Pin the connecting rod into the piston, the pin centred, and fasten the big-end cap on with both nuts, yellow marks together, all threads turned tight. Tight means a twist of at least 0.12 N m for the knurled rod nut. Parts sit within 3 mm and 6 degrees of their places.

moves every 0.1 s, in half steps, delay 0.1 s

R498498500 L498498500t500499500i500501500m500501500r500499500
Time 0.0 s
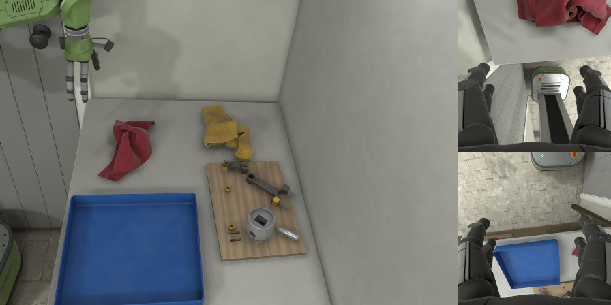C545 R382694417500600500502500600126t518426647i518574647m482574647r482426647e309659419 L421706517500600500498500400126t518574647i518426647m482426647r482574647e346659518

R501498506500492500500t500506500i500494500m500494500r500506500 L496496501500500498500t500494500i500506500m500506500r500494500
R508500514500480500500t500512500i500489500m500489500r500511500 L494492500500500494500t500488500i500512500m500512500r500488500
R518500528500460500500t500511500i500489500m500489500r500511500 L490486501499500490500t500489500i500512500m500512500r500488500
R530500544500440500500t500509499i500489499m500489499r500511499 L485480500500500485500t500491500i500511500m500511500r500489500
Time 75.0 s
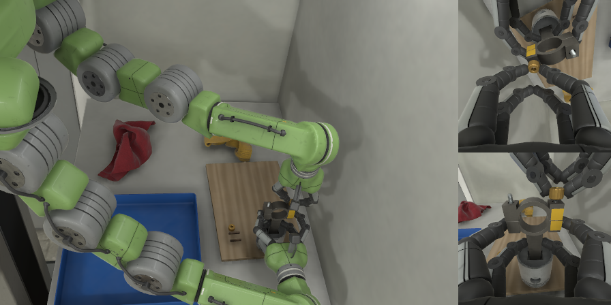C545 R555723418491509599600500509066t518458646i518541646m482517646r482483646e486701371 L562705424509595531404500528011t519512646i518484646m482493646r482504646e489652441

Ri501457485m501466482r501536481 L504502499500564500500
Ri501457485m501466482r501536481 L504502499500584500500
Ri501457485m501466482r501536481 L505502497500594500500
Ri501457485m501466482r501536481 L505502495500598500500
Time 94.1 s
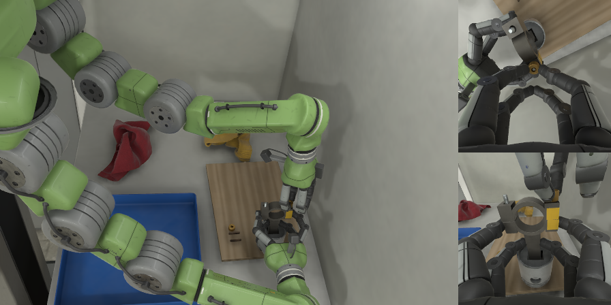C545 R555723418491509599600499509066t517454646i518537646m482514645r482480647e486701371 L564706418515599493544500590011t519512646i518485646m482494645r482504646e487668451

Ri506461487m505465477r505539480 Lt500501499i500499499m500499499r500501499
Ri506461487m505465477r505539480 Lt500501499i500498499m500499499r500501499
Ri506461487m505465477r505539480 L499498502500494500500t500503500i500496500m500497500r500503500
Ri506461487m505465477r505539480 L500500506500466500500t500503500r500503500
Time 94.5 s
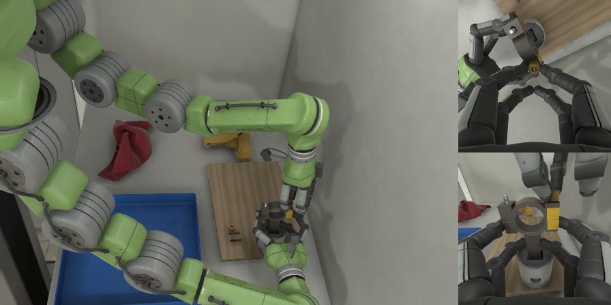C545 R555723418491509599600500509066t517454646i518537646m482514645r482481647e486700371 L564705418515599493544500590016t519515646i518483646m482492645r482507646e487668451

Ri506461487m505465477r505539480 L501500510500438502500i500499500m500495500r500504500
Ri506461486m505465476r505539479e502498500 L499500511500424500500i500501500m500493500r500509500e502492491
Ri506461486m505465476r506539479 L499498511500420500500i500502501m500493501r500508501e500490492
Rt500532494i506460486m505465477r506539480e502502500 L497500511500420500500t500500501r500507501e502484493
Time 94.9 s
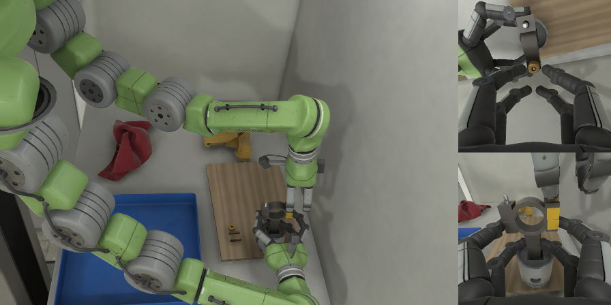C545 R555723418491509599600500509066t518455646i518537646m482514645r482481647e486700371 L564706420516599500499500600021t519518646i518480646m482486645r482513646e487666449

Ri506460486m505465477r506539480 L497498511500426500500e502478493
Ri506460486m505465477r506539480 L496500509500454500500e501486496
Ri506460486m505465477r506539480 L499496504e502492500
Ri506460486m505465477r506539480 L499500502500498500500e500498500
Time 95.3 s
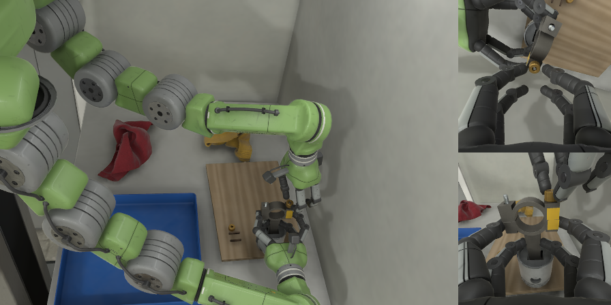C545 R555723418491509599600500509066t517455646i518537646m482514645r482481647e486700371 L564705422514599507458500591020t519518647i518482647m482483646r482518646e487663449

Ri506460486m505465477r506539480e500504500 Le502502500
Ri506460486m505465477r506539480
Ri506460486m505465477r506539480
Ri506460486m505465477r506538480 Lt500497500i500503500m500502500r500498500
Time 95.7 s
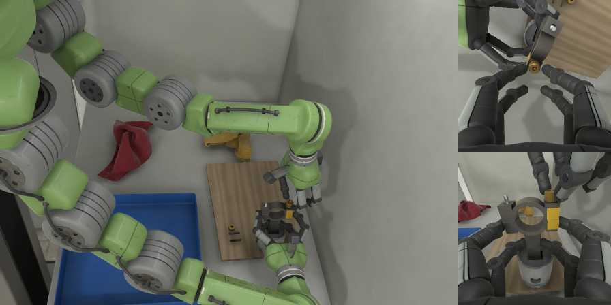C545 R555723418491509599600500509066t517455646i518537646m482514645r482481647e486700371 L564705422514599507457500591020t519518647i518482647m482483646r482518646e487663448

Ri506460486m506465477r506538480 L496502501500502500500t500494500i500505500m500504500r500496500
Ri506460486m506465477r506538480 L496504501500504500500i500506500r500495500
Ri506460486m506465477r506538480 Lt500499499i500503499m500504500r500495500
Ri506460486m506464477r506538480 Lt500500499i500500499m500504500r500495500
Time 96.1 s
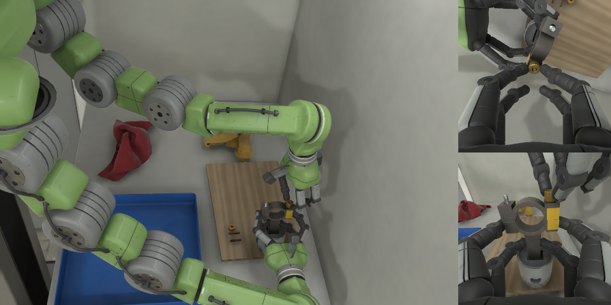C545 R555723418491509599600500509066t517455646i518537646m482514645r482481647e486700371 L564706421514599507459500591014t519514647i518484647m482485646r482515646e487664448

Ri507460486m506464477r506538480 Lm500504500r500495500
Ri507459485m506465476r506538480 Lm500504500r500495500
Ri507460485m506465476r506538480 Lm500504500r500495500
Ri507460486m506465477r506538480 Lm500504500r500495500
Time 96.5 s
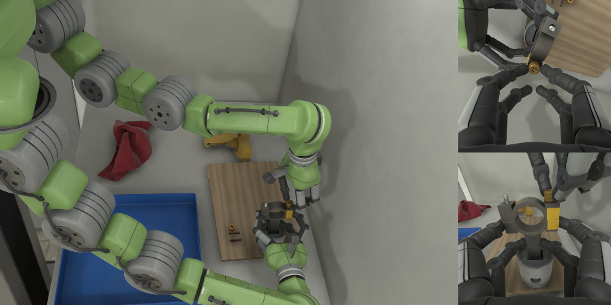C545 R555723418491509599600500509066t517455646i518537646m482514645r482481647e486700371 L564706421514599507459500591015t519515647i518484646m482490646r482509647e487664448

Ri507460486m506465477r506538480 Lm500504500
Ri507460486m506465477r506538480 Lm500501500r500499500
Ri507460485m506465476r506538480 Lt500488495i500517493m500516492r500484491
Ri507460485m506465476r507538480 Lt500477489i500532483m500530480r500469479
Ri507460485m506465476r507538480 Lt500470483i500541474m500539470r500461469
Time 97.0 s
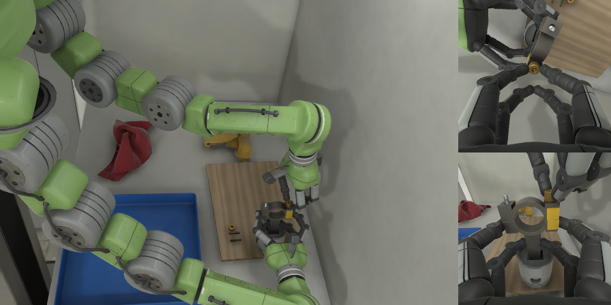C545 R555723418491509599600500509066t517454646i518537645m482514645r482481647e486700371 L564706421514599507459500591012t519513646i518485646m482494646r482505646e487664448

Ri507460486m506465477r507538480 Lt500472483m500538471
Ri507460486m506465477r507538480 L500498500500506500500t500472483r500462471
Ri507460486m506465477r507538480 L500498500500516500500m500537472
Ri507461486m506465476r507538480 L500498498500522500500
Ri507460486m506465477r507538480 L500498498500526500500
